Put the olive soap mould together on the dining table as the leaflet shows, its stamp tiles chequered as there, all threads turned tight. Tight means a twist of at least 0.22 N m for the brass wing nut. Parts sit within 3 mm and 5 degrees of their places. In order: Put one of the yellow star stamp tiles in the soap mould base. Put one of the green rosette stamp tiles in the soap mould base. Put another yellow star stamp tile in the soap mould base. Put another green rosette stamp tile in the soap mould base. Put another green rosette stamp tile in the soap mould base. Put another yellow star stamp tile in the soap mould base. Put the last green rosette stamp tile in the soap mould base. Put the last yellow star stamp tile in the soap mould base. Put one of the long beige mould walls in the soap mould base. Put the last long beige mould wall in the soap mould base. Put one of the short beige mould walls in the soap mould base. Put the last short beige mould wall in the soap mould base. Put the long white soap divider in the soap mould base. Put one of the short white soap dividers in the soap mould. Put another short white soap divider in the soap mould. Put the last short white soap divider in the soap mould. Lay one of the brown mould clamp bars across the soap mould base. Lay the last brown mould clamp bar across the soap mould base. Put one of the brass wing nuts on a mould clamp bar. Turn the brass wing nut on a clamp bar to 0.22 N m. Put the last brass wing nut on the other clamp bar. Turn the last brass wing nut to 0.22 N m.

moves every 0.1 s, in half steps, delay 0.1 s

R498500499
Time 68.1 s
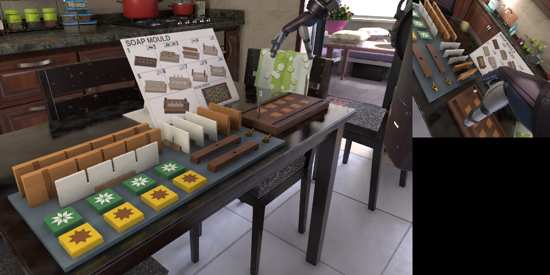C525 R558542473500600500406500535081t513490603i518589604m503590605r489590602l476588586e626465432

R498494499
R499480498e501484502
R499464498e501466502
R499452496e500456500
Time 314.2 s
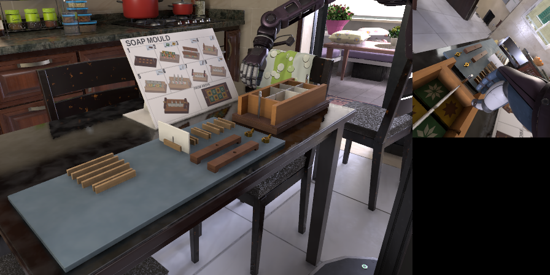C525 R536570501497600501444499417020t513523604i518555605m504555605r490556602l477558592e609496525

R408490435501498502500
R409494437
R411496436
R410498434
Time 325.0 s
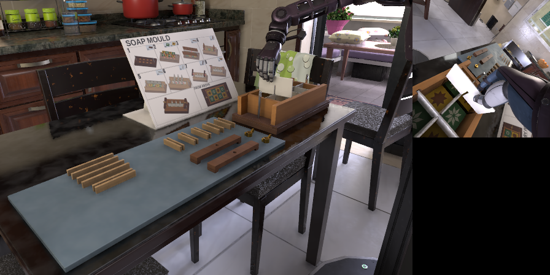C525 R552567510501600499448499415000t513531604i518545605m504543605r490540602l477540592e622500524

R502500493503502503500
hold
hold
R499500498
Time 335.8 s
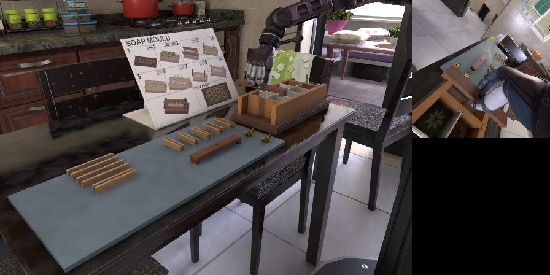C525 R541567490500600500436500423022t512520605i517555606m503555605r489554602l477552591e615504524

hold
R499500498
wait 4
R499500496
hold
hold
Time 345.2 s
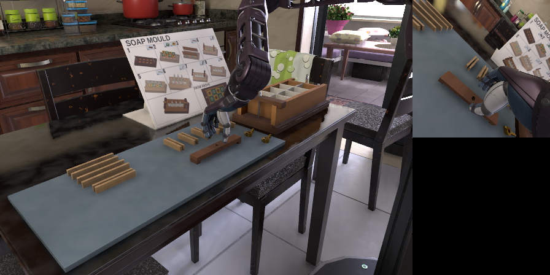C525 R505587438500600500425500566040t513513604i518566606m503566605r489566602l477568592e535503475

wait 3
R504498499
hold
hold
R502498499
hold
R502500499
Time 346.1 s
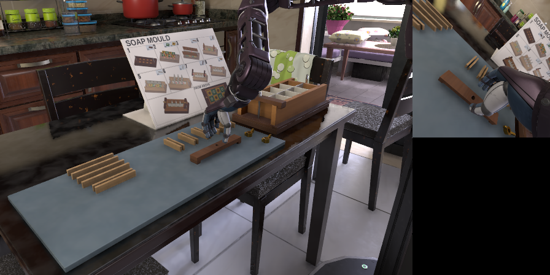C525 R505587438500600500425500566040t513513604i518566606m503566605r489566602l477568592e535503475

R502508499
R500518500500498500500
R499522498
R502522499t500506500i500494500m500495500r500495500l500496500
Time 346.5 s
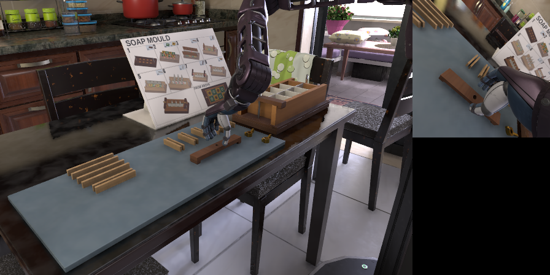C525 R505590438500600500425500566040t513513604i518566606m503566605r489566602l477568592e535505475

R502518499
R502514499i500493500m500495500r500495500l500496500
Rt500504500i500493500m500495500r500495500l500496500
Rt500504500i500493500m500495500r500495500l500496500
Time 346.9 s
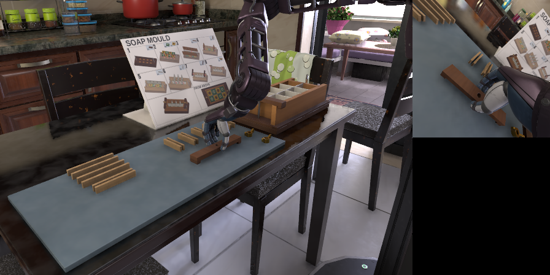C525 R505593439500600500425500566029t513518605i518559606m503560605r489560602l477564592e535507474

R501498498t500504500i500493500m500495500r500495500l500496500
Rt500499500i500498499m500495500r500495500l500496500
Rm500495500r500495500l500495500
Rt500502500i500497499m500499500r500494500l500494500
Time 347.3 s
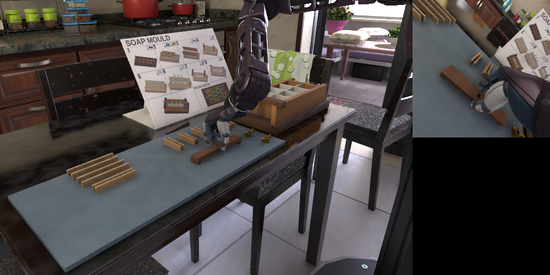C525 R505593439500600500425500566024t513518605i518555606m503554606r489554602l477558592e535507474

Rt500509498i500494499r500494500l500491500
Rt501514497i500492499m500500499r500499500
Rm500498499r500498499
R502490499t500512498r501497499
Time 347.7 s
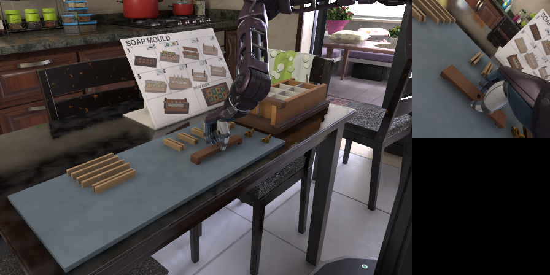C525 R505593438500600500425500566022t513519605i518554606m503554605r489552603l477549592e535507474

R501478504501498502500
R500458523499490504500
R501440546499482504500r500497499e528454569
R504430565497476505500e545446591
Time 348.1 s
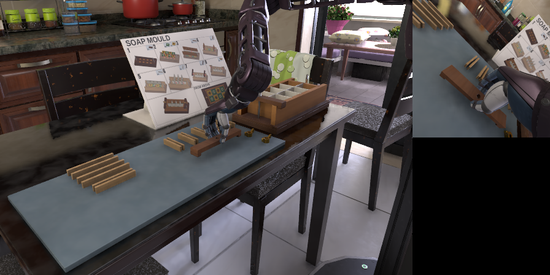C525 R505587442499600500421499562022t513519605i518553606m503553605r490552603l477549592e537504478

R511426576498472507500e571454611
R524430583498470509500e601486627
R533434584498472509500e627506624
R543444585498476509500e646520610
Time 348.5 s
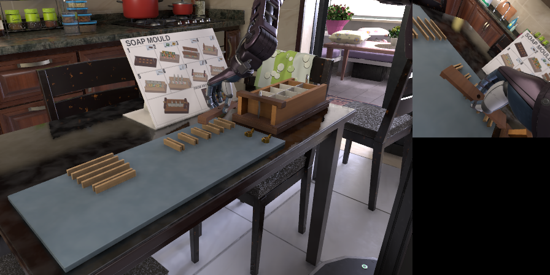C525 R508570461493600497409495542022t513519605i518553606m503553605r489552603l477549592e558496507

R553452585499478511500
R566464585501482510500
R575476580503486510500
R580484575502488508500
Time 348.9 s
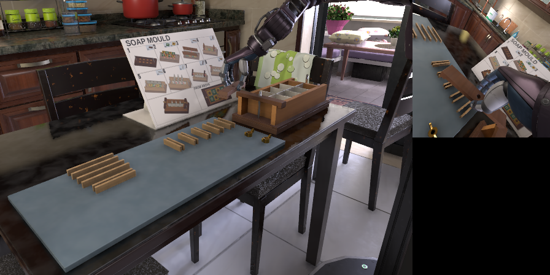C525 R519563477487599495405489530022t513519605i518553606m503553605r489552603l477549592e583500521

R583490572502488508500m501500500
R587496571502488506500
R588500568504488505500
R588502566504488505500
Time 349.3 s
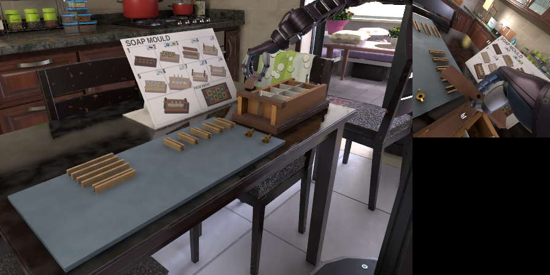C525 R539561495481598495404483520022t513519605i518553606m504554605r489552603l477549592e626499523

R588504566503486503500
R588506566502480501500
R586506567502476499500
R583506565501472498500
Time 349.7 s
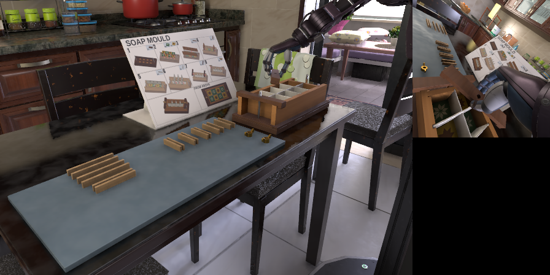C525 R556562508480598495402480508022t513519605i518553606m504554605r489552603l477549592e641489517

R579504565503468497500
R572504561503466495500
R561502553502464493500
R553500547504462493500
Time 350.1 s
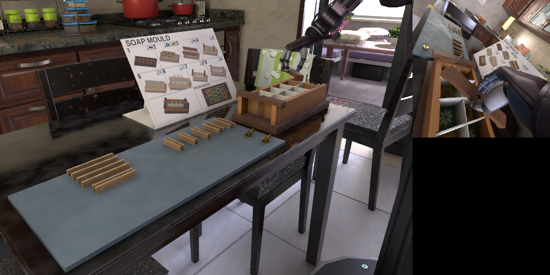C525 R574563524485599493403484481022t513519605i518553606m504554605r489552603l477549592e638471514

R548500542504462493500
R541500540505462490500
R536502538505464490500
R533502536506464492500
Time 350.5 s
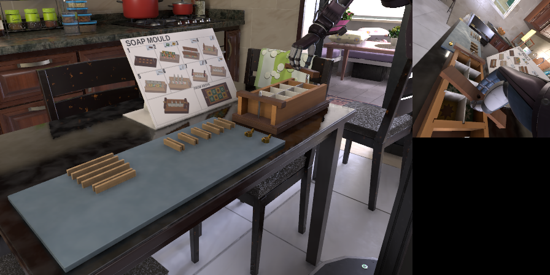C525 R583563532492599493410489457022t513519605i518553606m504554605r489552603l477549592e632469516

R533500534509464493500
R530500531509464493500i499492497r501496498
R525502528509466493500
R517506522507472494500
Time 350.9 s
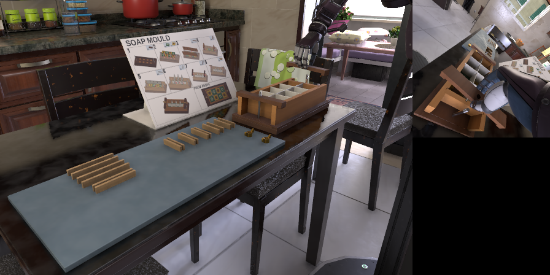C525 R590563540497600497425496434022t513519605i518553606m504554605r490551602l477549592e627471518

R513508515505480494500t500511498m500498499r500498499
R506512507503488497500
R500516500
R497514497e503516503
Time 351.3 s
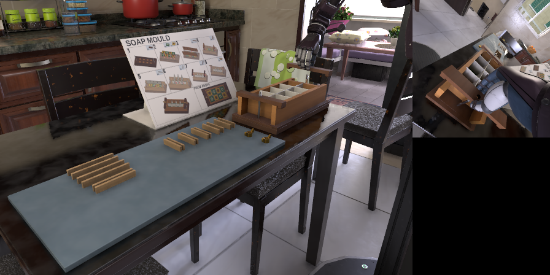C525 R592566543500600500434500425022t513518605i517553606m504553605r490551602l477549592e623474520

R499508498
hold
hold
R497498497
hold
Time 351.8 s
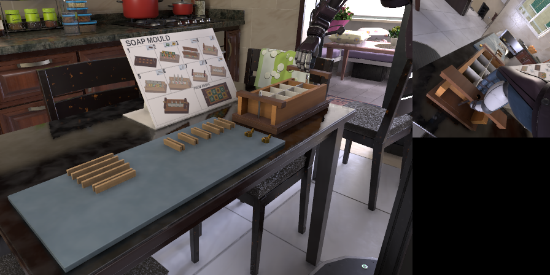C525 R592567543500600500434500425022t513518605i517553606m504553605r490551602l477549592e624476521

hold
hold
R497500497
R496500495
hold
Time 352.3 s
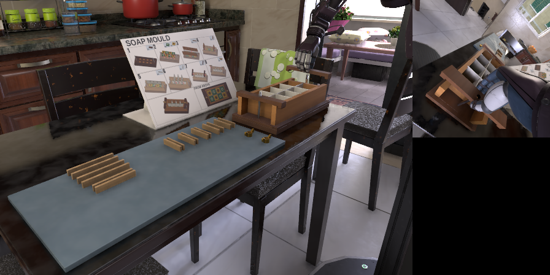C525 R592568543500600500434500425022t513518605i517553606m504553605r490551602l477549592e624476521

hold
Rm499500500r500499500
hold
hold
R498502499498498499500
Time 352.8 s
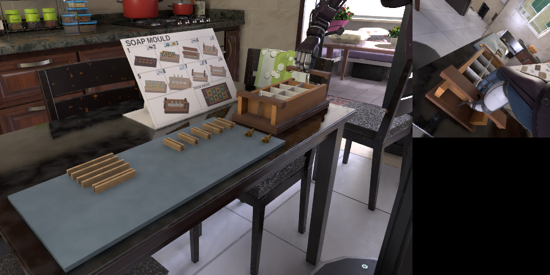C525 R592568543500600500434500425022t513518605i517553606m503554605r489552602l477549592e624476521

R497504497498496499500
R497504497498494499500
R499504496
R496504495
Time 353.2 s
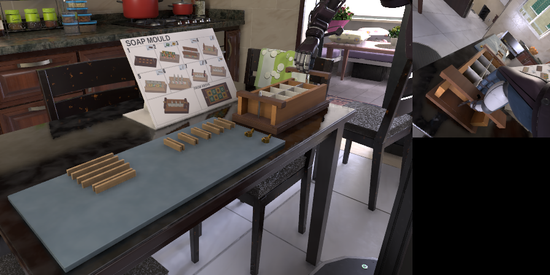C525 R592568543501600499436500423022t513518605i517553606m503554605r489552603l477549592e622477521

R498502494
R501500496t499511497m501499500r500497499
R504500499
R502500501
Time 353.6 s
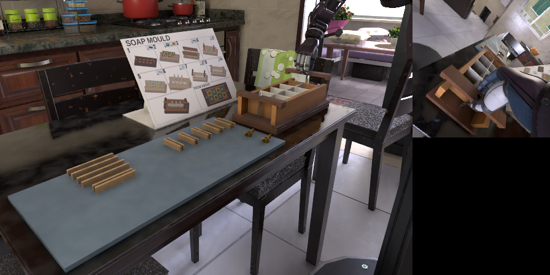C525 R592569543501600498436499423022t512518605i517553606m503554605r489552603l477549592e622478521

R499500502
R494500500
R495502497
R496502495
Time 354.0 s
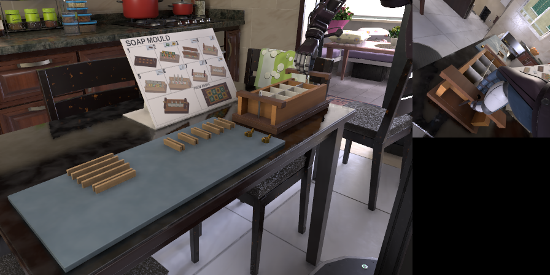C525 R592569543501600498436499423022t512518605i517553605m504553605r489552602l477549592e622478522

R498502494
hold
hold
hold
